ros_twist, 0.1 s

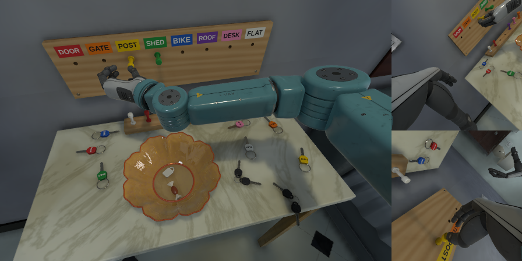R 642 72 239, 100 1 0, -1 100 -1, 24, tips 15 28 124, 24 67 125, 7 66 125. L 450 399 241, 0 0 -100, -99 15 1, 96, tips 15 12 123, 21 -106 124, 4 -106 125. Base. Head -13 49. Camera 174 -17 504, 64 -14 -75, -22 -98 0

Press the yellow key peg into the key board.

right_twist: {linear: {x: 0.029, y: 0.002, z: 0.006}, angular: {x: 0.00, y: 0.00, z: 0.00}}
right_gripper: {position: 0.025}
right_thumb: {thumb_x: 0.000, thumb_y: 0.000, thumb_z: 0.000}
right_index: {index_x: 0.000, index_y: 0.000, index_z: 0.000}
right_middle: {middle_x: 0.000, middle_y: 0.000, middle_z: 0.000}
left_twist: {linear: {x: 0.000, y: 0.000, z: 0.000}, angular: {x: 0.00, y: 0.00, z: 0.00}}
left_gripper: {position: 0.096}
left_thumb: {thumb_x: 0.000, thumb_y: 0.000, thumb_z: 0.000}
left_index: {index_x: 0.000, index_y: 0.000, index_z: 0.000}
left_middle: {middle_x: 0.000, middle_y: 0.000, middle_z: 0.000}
cmd_vel: {linear: {x: -0.004, y: 0.000}, angular: {z: 0.00}}
head: {pan: 0.00, tilt: 0.00}
